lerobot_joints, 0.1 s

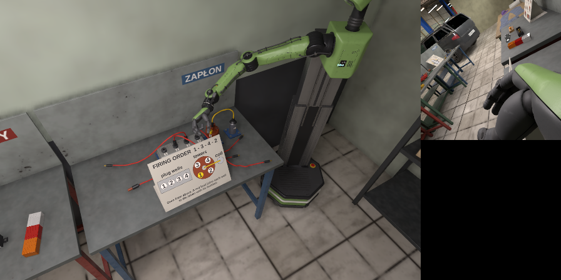R joints -16 72 49 23 157, 447 -722 347, 86 34 -39, 34 -94 -7, 28, tips 15 26 124, 24 68 125, 6 69 125, -10 40 66. Torso joints 938. Base. Camera 1390 -621 1348, -66 -5 -75, -6 100 -1
{"j1.pos": -16.3, "j2.pos": 72.3, "j3.pos": 49.3, "j4.pos": 22.6, "j5.pos": 157.2, "grip.pos": 29, "thumb_x.pos": 15.3, "thumb_y.pos": 25.8, "thumb_z.pos": 123.9, "index_x.pos": 23.6, "index_y.pos": 68.4, "index_z.pos": 125.3, "middle_x.pos": 6.5, "middle_y.pos": 68.7, "middle_z.pos": 125.2, "ring_x.pos": -9.8, "ring_y.pos": 40.2, "ring_z.pos": 66.1, "t1.pos": 938.2, "forward.pos": 0.0, "left.pos": 0.0, "turn_left.pos": 0.0}

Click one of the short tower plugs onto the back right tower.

{"j1.pos": -19.6, "j2.pos": 73.9, "j3.pos": 60.4, "j4.pos": 7.7, "j5.pos": 158.7, "grip.pos": 29, "thumb_x.pos": 15.4, "thumb_y.pos": 25.6, "thumb_z.pos": 124.0, "index_x.pos": 23.7, "index_y.pos": 68.0, "index_z.pos": 125.4, "middle_x.pos": 6.5, "middle_y.pos": 68.2, "middle_z.pos": 124.8, "ring_x.pos": -9.8, "ring_y.pos": 40.2, "ring_z.pos": 66.2, "t1.pos": 939.0, "forward.pos": 0.0, "left.pos": 0.0, "turn_left.pos": 0.0}
